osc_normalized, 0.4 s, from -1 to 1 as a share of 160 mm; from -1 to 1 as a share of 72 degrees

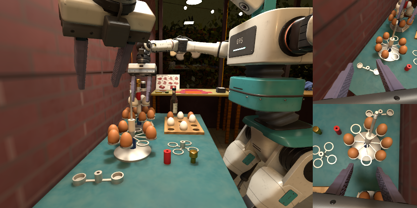R 562 -42 205, 7 33 -94, 98 -18 1, 59. L 608 347 316, 38 -60 -71, -84 -54 0, 59. Base. Camera 483 698 339, 1 -98 -21, -100 0 -1

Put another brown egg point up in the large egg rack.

[-0.455, -0.395, -0.021, -0.035, 0.002, 0.198, 0.07, 0.000, 0.000, 0.000, 0.000, 0.000, 0.000, 0.07, 0.000, 0.000, 0.000]
